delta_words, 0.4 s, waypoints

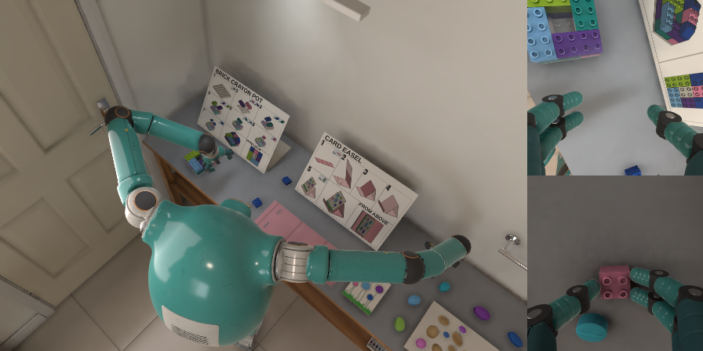R 680 1494 501, 2 100 1, 62 -2 78, 29, tips 0 -23 145, 12 23 146, -12 23 147. L -152 1405 916, 14 95 29, 87 -26 42, 66, tips 0 43 146, 12 -41 146, -12 -41 146. Base. Camera 2281, 2 85 52, 100 -2 0

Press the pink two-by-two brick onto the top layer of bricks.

R down 2 tipaway 1 open 6t500498500i500501500m500501500 L right 0 close 1t500500500i500500500m500499500 B500500500
